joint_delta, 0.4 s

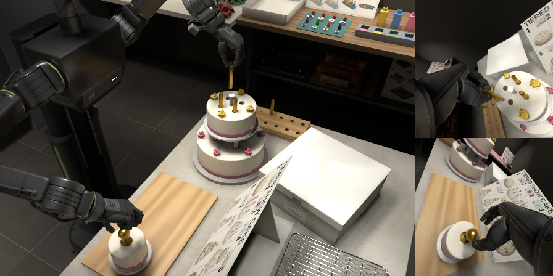R joints 118 77 -122 92 123 -58 -48, 500 -384 1057, 0 0 -100, 61 79 0, 44, tips 13 11 104, 20 67 105, 5 68 105, -8 34 56, -18 32 50. L joints 142 30 -122 99 97 -71 74, 543 125 1251, 0 1 -100, -98 -21 0, 4, tips 13 -30 104, 20 -46 105, 5 -46 105, -8 -35 48, -18 -34 43. Torso joints 768. Base. Camera 949 -733 1811, -37 64 -67, 88 48 -2

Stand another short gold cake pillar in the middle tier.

R500501500501500500500500t500500500m500500500r500500500l500500500 L491487488526487510555496t501489497i499505498m500506497r500500500l500500500 B500500500
